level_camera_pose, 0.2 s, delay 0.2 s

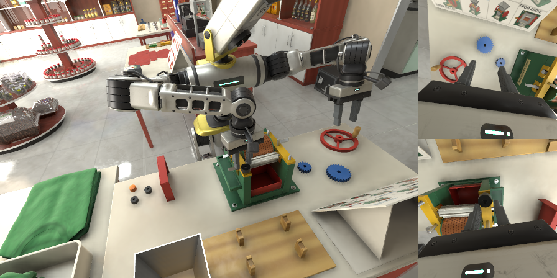R 54 464 440, 0 100 -1, -92 0 -39, 30. L 409 428 565, 5 98 -20, -97 0 -25, 50. Base. Camera 661, -7 63 77, 99 11 0
R513616360500600499408500461030 L602607391505598480403500475050 B500500500

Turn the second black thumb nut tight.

R517616353500600499408500461029
